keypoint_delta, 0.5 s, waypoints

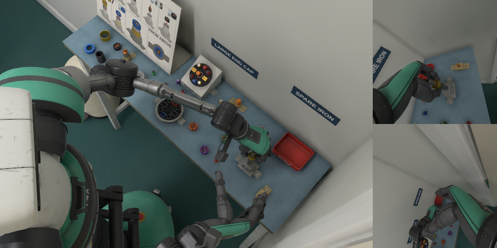R 95 788 203, 24 22 95, 84 44 -32, 96, tips 15 -12 123, 21 106 124, 4 106 125, -13 107 122, -28 104 102. L 169 1059 371, 0 100 0, -96 0 27, 18, tips 14 -29 124, 24 -62 126, 6 -62 125, -10 -41 57, -22 -41 52. Base. Camera 1166, -3 91 41, 100 3 0

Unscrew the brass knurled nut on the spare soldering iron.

R500500500 L501499500521500470477500527t502491498i498507498m500505498r500500500l500499499 B500500500
